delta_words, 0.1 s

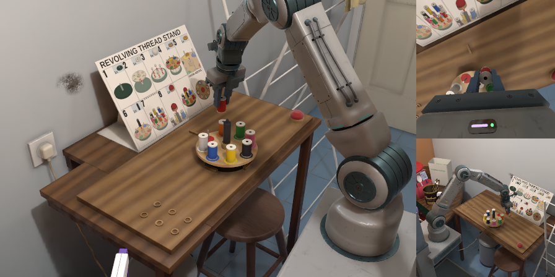R 42 652 1216, -11 98 17, 81 -1 58, 25. Camera 1580, 0 54 84, 100 0 0

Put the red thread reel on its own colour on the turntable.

R left 25 up 5 near 42 tipaway 0 close 25
